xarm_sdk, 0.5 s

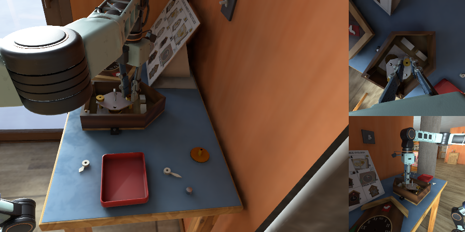R 545 233 76, 0 -1 -100, 71 -71 0, 22. Camera 426 -377 540, 32 68 -66, 94 -32 13
arm.set_servo_cartesian([544.9, 232.6, 76.0, 179.8, 0.3, 45.0])
arm.set_gripper_position(137)

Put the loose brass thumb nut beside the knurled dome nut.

arm.set_servo_cartesian([545.8, 223.6, 141.7, 179.8, 0.1, 39.4])
arm.set_gripper_position(0)
